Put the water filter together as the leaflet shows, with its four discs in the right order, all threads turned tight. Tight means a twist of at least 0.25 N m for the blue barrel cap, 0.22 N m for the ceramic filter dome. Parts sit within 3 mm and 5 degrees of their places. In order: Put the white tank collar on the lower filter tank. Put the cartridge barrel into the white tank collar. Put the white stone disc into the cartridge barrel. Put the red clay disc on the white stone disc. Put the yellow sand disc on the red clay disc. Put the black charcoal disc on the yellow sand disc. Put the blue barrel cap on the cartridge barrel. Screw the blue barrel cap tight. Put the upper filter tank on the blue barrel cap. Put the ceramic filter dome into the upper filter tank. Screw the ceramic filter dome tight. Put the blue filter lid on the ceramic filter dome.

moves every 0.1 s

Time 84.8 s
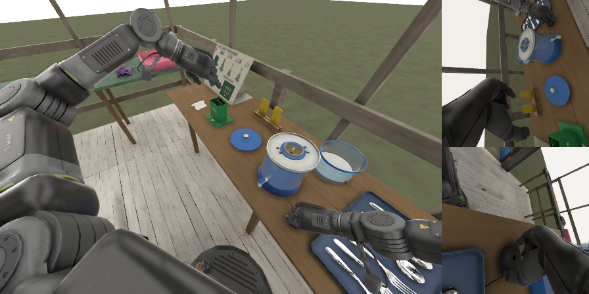C548 R564639289507593537402500519032t515514625i515579626m506543574r490540566l479539560e628536239 L488561380527580554410500544044t515494625i515413626m506456574r490459565l478461560e401544319 E524545

Rt501511498i501486497m500500497r500500497l501500497
R500490498t501513498m500500497r500500497
R499476495t500516498i501485498m500500497r500500497l501501497
R500460497m500500497r500500497
R502450502m500500497r500500497l500500498
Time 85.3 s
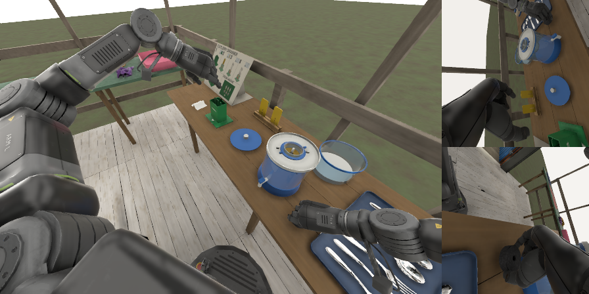C548 R564630288507593537402499519031t515514624i515577625m506544569r490540562l479540555e627528236 L488561380527580554410500544044t515494625i515413626m506456574r490459565l478461560e401544319 E524545

R505445508t501516498m500500497r500500497l500500498
R506444512499500499500
R507443515i502485497m500500497r500501497l500501498
R507442517
R506444519m500500497l500501498
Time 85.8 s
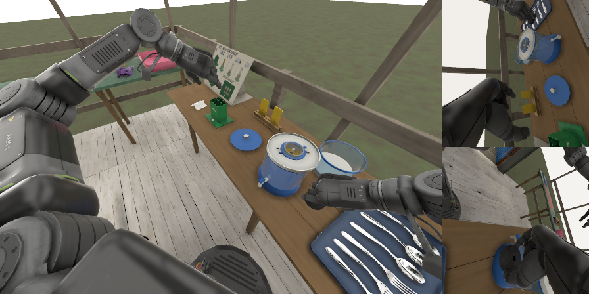C548 R567602295507593537402500519031t515514624i515576625m506544565r490541557l479541552e614501228 L488561380527580554410500544044t515494625i515413626m506456574r490459565l478461560e401544319 E524545

R504447522e481474488
R500454530t501515498m500501498r499501499l500501499e490487499
R496464540e498501514
R491477549e505515529
R486488554r500502499e512529538
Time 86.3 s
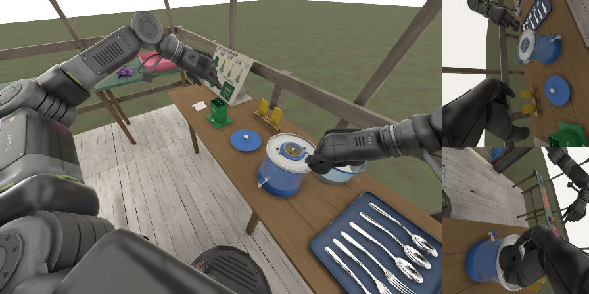C548 R567583310507593537402500519032t515513624i515576625m506545562r490542556l478542551e610497232 L489562381527579554410500544044t515494625i515413626m506456574r490459565l478461560e401544319 E524545

R484497552e515539542
R485503546e516546540
R490510533e514543531
R495517517e510533520
R499516505e505518509
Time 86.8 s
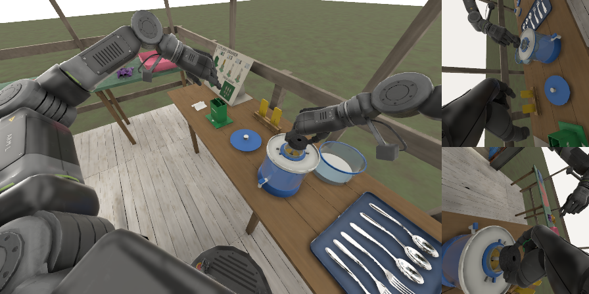C548 R559585333507593536402500519032t515513624i515576625m506545562r490543556l478542551e615516249 L488562380527580554410500544044t515494625i515413626m506456574r490459565l478461560e401544318 E524545

R500509499e503509503
hold
hold
R500499499
R500500499
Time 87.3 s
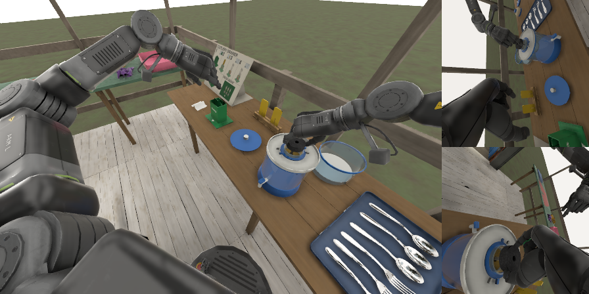C548 R559587333507593537402500519032t515513624i515576625m506545562r490543556l478542551e616518249 L488561380527580554410500544044t515494625i515413626m506456574r490459565l478461560e401544318 E524545

R501505499501500501500
R502509498
R502511498
R501510498
R500506499t502516498
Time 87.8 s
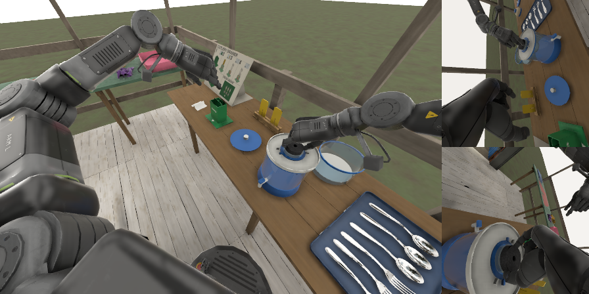C548 R560592333506593537402499519032t515514624i515576625m506545562r490543556l478542551e617520250 L488561380527580554410500544044t515494625i515413626m506456574r490459565l478461560e401544318 E524545

R500501499
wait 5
R501499498
hold
hold
Rt502515498i501486498
Rt500507499i500493499
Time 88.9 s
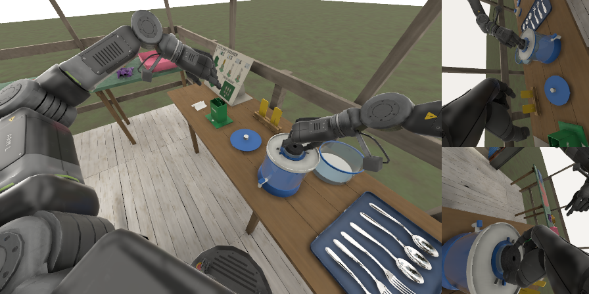C548 R560592333506593537402499519032t515514624i515576625m506545562r490543556l478542551e617520250 L488561380527580554410500544044t515494625i515413626m506456574r490459565l478461560e401544318 E524545

R500498499t499500500i500501500
R500497499t500499500
R501494499t500498500i500501500
R501483498t500498500i500502500
R502470496t500497500i500503500
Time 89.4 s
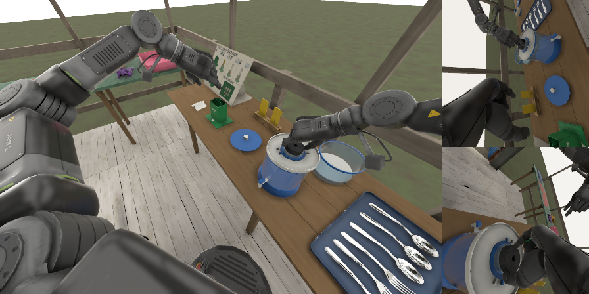C548 R560591333506593537402499519036t515511624i515578625m506545562r490543556l478542551e617519249 L488562380527580554410500544044t515494625i515413626m506456574r490459565l478461560e401544318 E524545

R507461487500502500500t500494500i500509500m500499505r500499502l500499501
R514457478500504500500t500496500m500498507r500498506l501498505e507482467
R518458471500505500500i500505500m500499509r500498504l500498504e509484460
R520461469500506500500m500500506r500497504l501498506e509488459
R517469473499505500500m500501504r500498504e506490465
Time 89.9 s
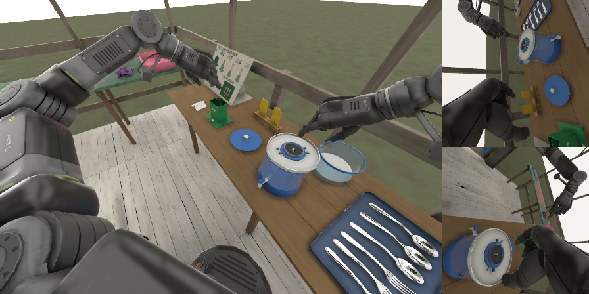C548 R566570323509592537403499526044t515506624i515587626m506543572r490540561l478539556e620511233 L488561380527580554410500544044t515494625i515413626m506456574r490459565l478461560e401544319 E524545

R513477480499504500500l501500504
R507488489m500500502l500500502
Rm500500501r500501502
R500499499
hold
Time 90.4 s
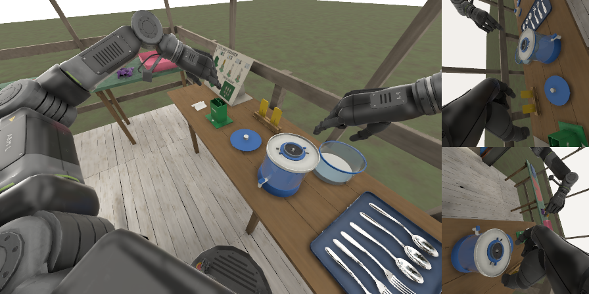C548 R570564318510593536404499529044t515506624i515587626m506543574r490540565l478539560e621509226 L488562381527580554410500544044t515494625i515413626m506456574r490459565l478461560e401544319 E524545

hold
hold
R501498498501500501500
R502496498502501501500
R502493499502502502500e499497494
R503490499503503503500e498494491
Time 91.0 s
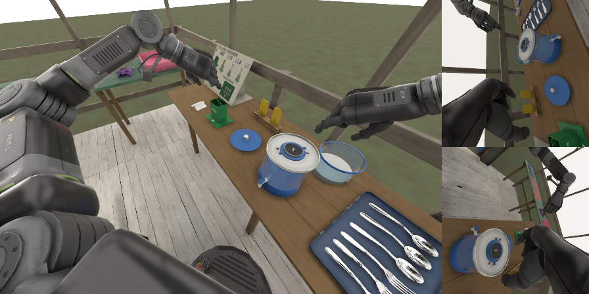C548 R570563318509592538405497530044t515506624i515587626m506544574r490540566l478539560e621509225 L488561381527580554410500544044t515494625i515413626m506456574r490459565l478461560e401544319 E524545

R504488499504505504500e498493488
R506485498505506505500e499494485
R508483498505507506500e498494483
R510480498507508507500e498494480
R512477499508509508500e497493477
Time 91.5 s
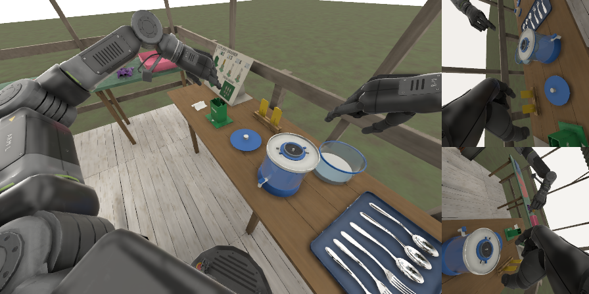C548 R573556318506590544409487538044t515506624i515587626m506544574r490540566l478539560e620506217 L488561381527580554410500544044t515494625i515413626m506456574r490459565l478461560e401544319 E524545

R514474498509510509500e497493475
R517472498510512510500e497495472
R521469497511514511500e496496470
R525468496512515511500e495497468
R528466494513517512500e495500466
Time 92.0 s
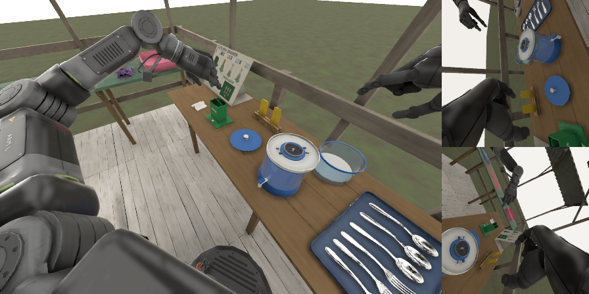C548 R581542318501582558422464552044t515506624i515587626m506544574r490540566l478539560e618503203 L488562381527580554410500544044t515494625i515413626m506456574r490459565l478461560e401544319 E524545

R532466492514518513500e496502465
R536466489514520514500e496505465
R540467487513521515500e495507465
R544470483513522516500e495511465
R546474480512523516500
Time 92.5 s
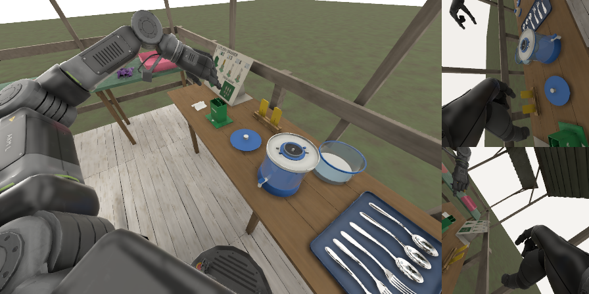C548 R601524313506565576458433561044t515506624i515587626m506544574r490540566l478539560e616507186 L488561381527580554410500544044t515494625i515413626m506456574r490459565l478461560e401544319 E524545

R548480477511524518500
R548487474510524519500
R548495472508523520500e498522471
R545503471506522521500e499525474
R540513471503521522500e500526477
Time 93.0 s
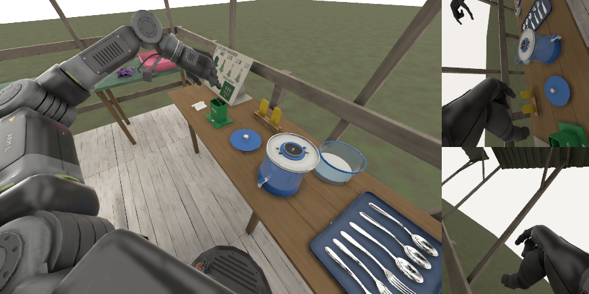C548 R626518300517557581509418556044t515506624i515587626m506544574r490540566l478539560e615517170 L488561381527580554410500544044t515494625i515413626m506456574r490459565l478461560e401544319 E524545

R534521473500520522500e500525481
R527528475497518523500e502526485
R520535477495515523500e502526488
R513538481493512522500e504527490
R508539486491509519500e508530497
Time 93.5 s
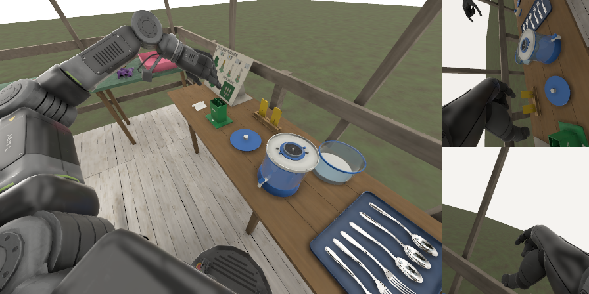C548 R638532289516565574552431550044t515506624i515587626m506544574r490540566l478539560e616531163 L488561381527580554410500544044t515494625i515413626m506456574r490459565l478461560e401544319 E524545

R504536492489506515500e512531505
R500534498487503511500e515530511
R496531502485499507500e516527517
R491527505484495504500e517525522
R486524506483493503500e516519524
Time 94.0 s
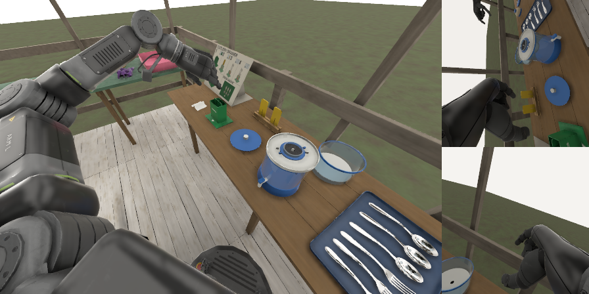C548 R638552286503583555567457561044t515506624i515587626m506544574r490540566l478539560e623546168 L488561381527580554410500544044t515494625i515413626m506456574r490459565l478461560e401544319 E524545

R482520507483491501500e516514525
R479519506483489500500e514510526
R478513505484488499500
R478511503484487498500
R479508501485487498500
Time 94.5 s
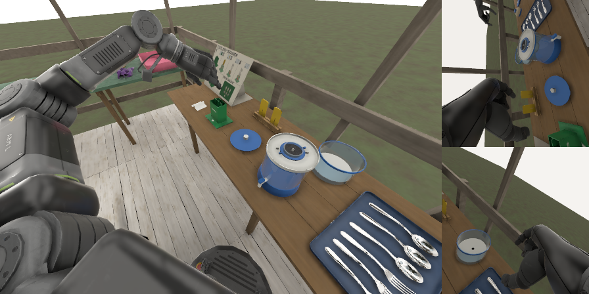C548 R627561287495596529553478582044t515506624i515587626m506544574r490540566l478539560e630551181 L488561381527580554410500544044t515494625i515413626m506456574r490459565l478461560e401544319 E524545

R480506500486488497500
R483504499488489497500
R485502498489489497500
R487501497491491497500
R489500497492492497500
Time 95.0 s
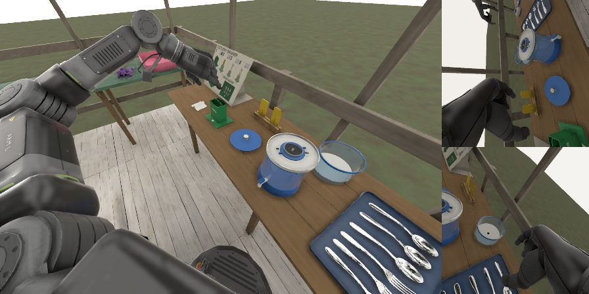C548 R619564286497600508535494593044t515506624i515587626m506544574r490540566l478539560e633552191 L488561381527580554410500544044t515494625i515413626m506456574r490459565l478461560e401544319 E524545

R492500497494493497500
R494499497495495498500
R496499498497497499500
Re499489498
Re498483492
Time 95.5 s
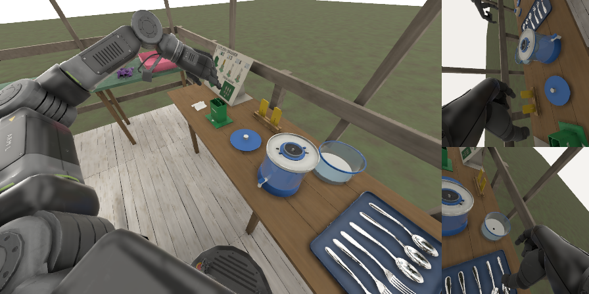C548 R616564285500600500527500596044t515506624i515587626m506544574r490540566l478539560e634550195 L488561381527580554410500544044t515494625i515413626m506456574r490459565l478461560e401544319 E524545

Re498488494
Re499494498
R499499500500500500500e499495497 Le500500501
R499499500
hold
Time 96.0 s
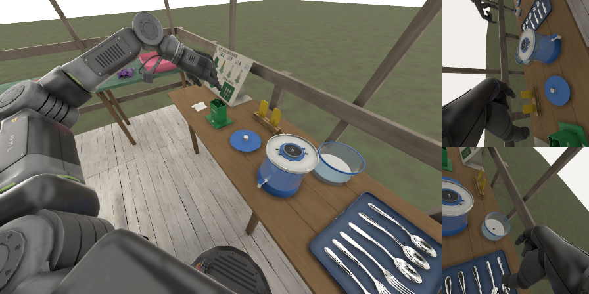C547 R616564285500600500527500596044t515506624i515587626m506544574r490540566l478539560e633549194 L489562381527580554410500544044t515494625i515413626m506456574r490459565l478461560e401545319 E524545

hold
Rt500498500i501503500m500500504r500500501
Rt500493501i502509501m499503521r500499514l501499504
Rt500486500i504513500m498524542r498511539l501501526
R500499499t500485499i505511499m498555544r497543553l497524546
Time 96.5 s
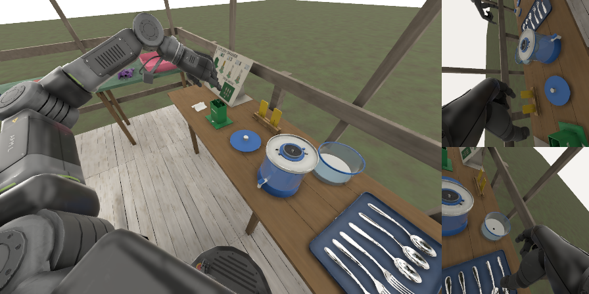C547 R616565285500600500527500596053t515501625i517595626m505544589r490538575l479538563e634549194 L489562381527580554410500544044t515494625i515413626m506456574r490459565l478461560e401545319 E524545

Rt500490498i504509498m499552527r496560539l492560538
Rm500536508r500549515l492561515
Rm500516499r501525501l497535497
Rm500508499r501512498l500514494
R501500498t500502501i500497501m500498500r500501498l501501500
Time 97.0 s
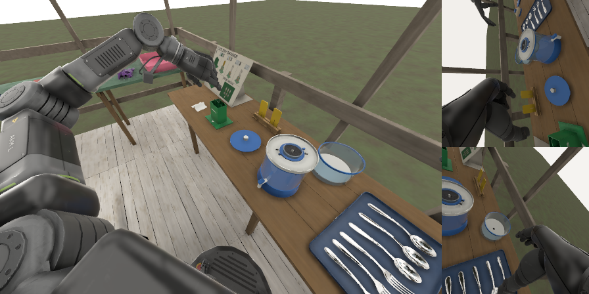C547 R616565285500600500527500596096t515488623i521606624m504604625r488602623l472599605e633549194 L489562381527580554410500544044t515494625i515413626m506456574r490459565l478461560e401545319 E524545

R509505491500503500500t500504501i500495501m500495500r500498499
R518511482500506500500t500504501r500496500l500498501
R528517472500508500500m500500499
R533520466500509500500t500507502i500496501m500499500e485510457
R537522463500511500500t500502500i500498500m500498500l500501500e483510457
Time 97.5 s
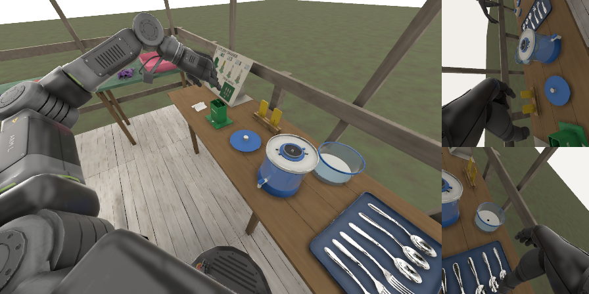C547 R627571275500600500537500593092t515493625i521600625m504601625r488600622l472599605e629551180 L488562381527580554410500544044t515494625i515413626m506456574r490459565l478461560e401545319 E524545

R537522463500511500500t500502500i500498500l500500501e481510460 Le501498499
R537520464500511499500t500505501i500497501m500497501
R537522464500511499500t500499500i500499500m500499500
R537523464500511500500t500498499i500501500
R537522464500510500500m500501500
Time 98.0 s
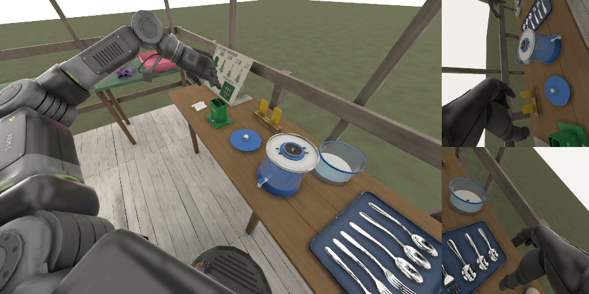C548 R646582257500600500554500584086t515496625i521597626m504598625r488600622l472599605e619554161 L488561381527579554410500544044t515494625i515413626m506456574r490459565l478461560e401544319 E524545

R537522464500510500500m500501500e482503479
R537522465500511499500e484505482
R537522464500511499500
R536521465500511500500
R537523464499511500500
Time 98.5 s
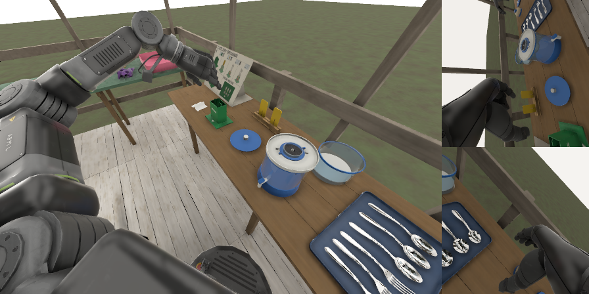C547 R665594238500600500569500573089t515495624i521599626m504599625r488600622l472599605e611555152 L488562381527579554410500544044t515494625i515413626m506456574r490459565l478461560e401544319 E524545

R537522465499511500500e493501493
R537522464500511499500e494504495
R537522464500511499500e496505497
R536523464500511500500
R537521465500511500500
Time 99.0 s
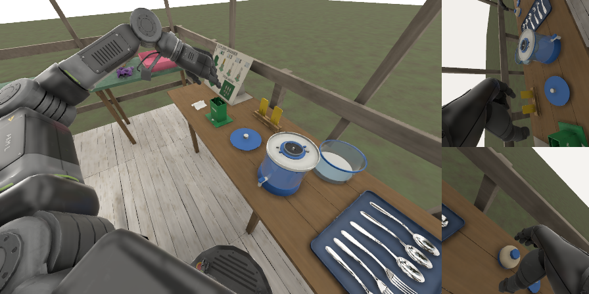C548 R682603221500600500580500560089t515495624i521599626m504599625r488600622l472599605e609555150 L488561380527580554410500544044t515494625i515413626m506456574r490459565l478461560e401544319 E524545

R537521465500511499500
R536522465499510499500
R536522465499510499500
R537522465499511499500
R537521466500511499500
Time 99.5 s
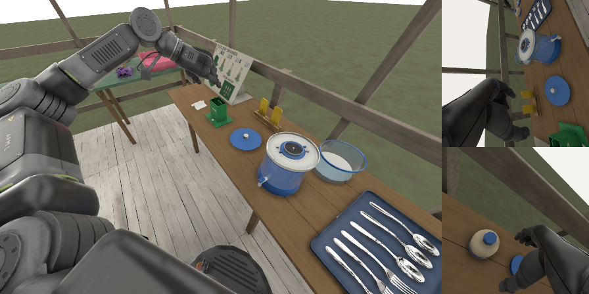C548 R700615203500600500590500544089t515495624i521599626m504599625r488600622l472599605e613555154 L488560380527579554410500544044t515494625i515413626m506456574r490459565l478461560e400544319 E524545

R535522467500511500500
R529523472500509500500
R522524479500507499500
R513523489
R505521496499502499500
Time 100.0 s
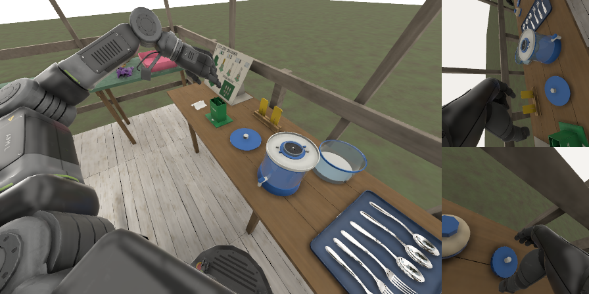C548 R716629188500600501596500529089t515495624i521599626m504599625r488600622l472599605e620558164 L488560380527579554410500544044t515494625i515413626m506456574r490459565l478461560e400544319 E524545

R501513500
hold
hold
R499499500
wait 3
R499498501
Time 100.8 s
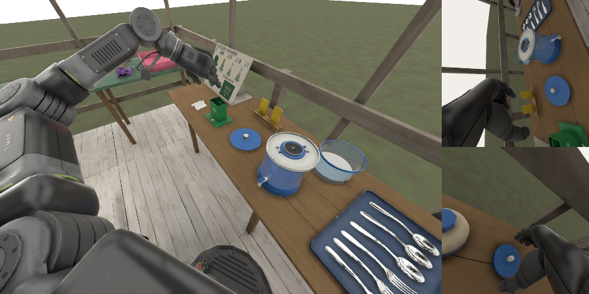C548 R716632188500600500596500529089t515495624i521599626m504599625r488600622l472599605e621558166 L488560380527580554410500544044t515494625i515413626m506456574r490459565l478461560e400544319 E524545

R498498502
R498498503
hold
hold
hold
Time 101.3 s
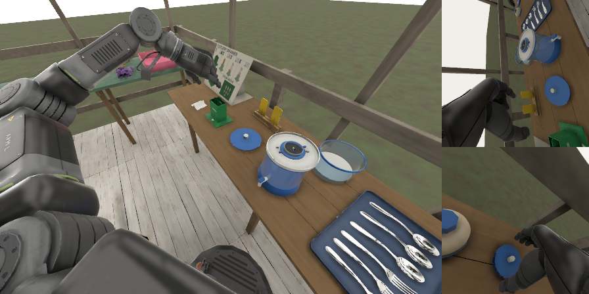C548 R716632188500600500596500529089t515495624i521599626m504599625r488600622l472599605e621558165 L488560380527580554410500544044t515494625i515413626m506456574r490459565l478461560e400544319 E524545

R500507500
R500515500500499500500
R500517500
R500514501
R499508500
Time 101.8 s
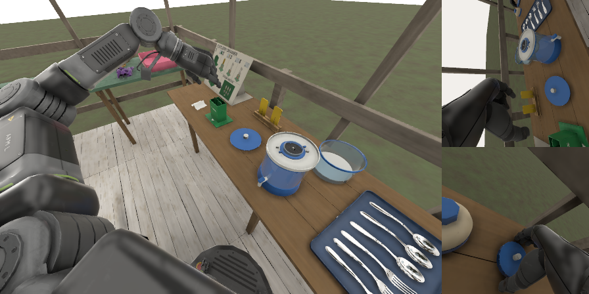C548 R716639188500600500596500529089t515495624i521599626m504599625r488600622l472599605e623559168 L488560380527580554410500544044t515494625i515413626m506456574r490459565l478461560e400544319 E524545

hold
hold
hold
Rt500507500i500496500m500494500r500495500l500484504
Rt500512500i500490500m500489500r500490500
Rt500513500i500490500m500488500r500489500
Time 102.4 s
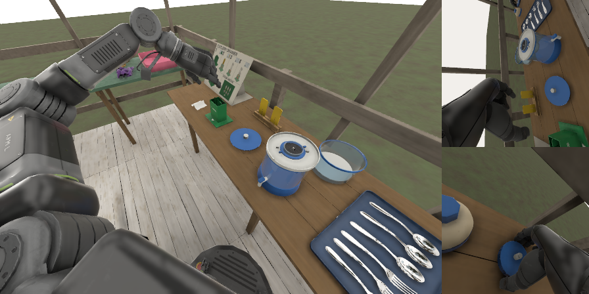C548 R716640188500600500596500529077t515501624i521593626m504593625r488595622l472586608e623560169 L488560380527580554410500544044t515494625i515413626m506456574r490459565l478461560e400544319 E524545

Rt500512500i500490499m500488500r500489500
Rt500501500i500496500m500499500r500494500l500501500
Rt500509500i500499500m500499499r500498500l500504500
Rt500518500i500497501m500498500
Rt501524498i499492500m500495499
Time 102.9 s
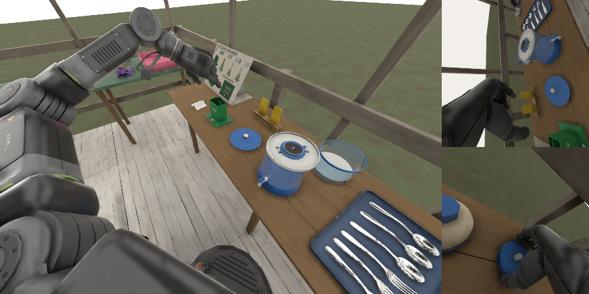C548 R716640188500600500596500529069t515505624i521589626m504590625r488585622l472586609e623560169 L488560380527580554410500544044t515494625i515413626m506456574r490459565l478461560e400544319 E524545

R499491501t501520498i499490500m500492499
R499477501t500519498i499488500m501490499r500497500l501499500
R492467504501497500500e487497480
R480464508501492500500
R469467513500486500500r500497500
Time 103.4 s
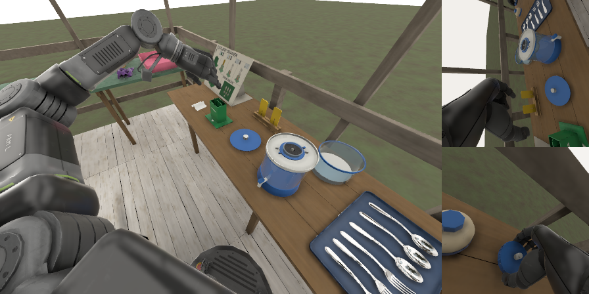C548 R713630190500600501594500534067t516508624i521589626m504590625r488585622l473586609e618559162 L488561381527579555410500544044t515494625i515413626m506456574r490459565l478461560e400544319 E524545

R461472516499482500500
R458476519500480500500
R457479520500479501500
R456480522500479501500e477503480
R457480523500479501500
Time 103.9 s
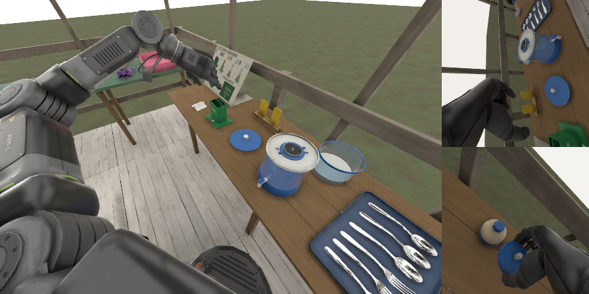C547 R693618199501600499578500563067t516508624i521589626m504590625r487585622l473586609e606559149 L488561381527579554410500544044t515494625i515413626m506456574r490459565l478461560e401544319 E524545

R458481524501479501500
R458483526501479501500
R460485529500480501500
R461486531500480501500
R462488533500479501500e498503499
